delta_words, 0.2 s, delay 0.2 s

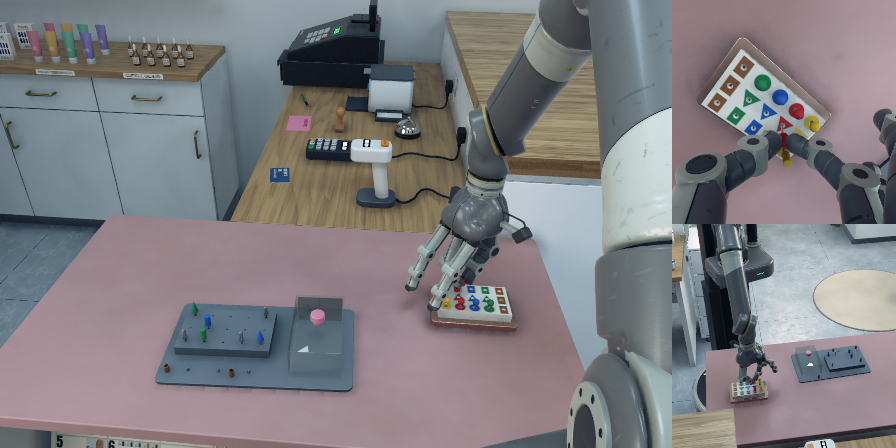R 238 614 773, -6 100 -3, -84 -7 -54, 3, tips 0 -14 175, 30 95 177, 0 12 177, -30 94 176. Base. Camera 697, 1 55 84, 100 -1 0

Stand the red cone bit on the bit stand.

R left 1 down 5 near 1 close 3t500506498i500500500m500490496r500500500
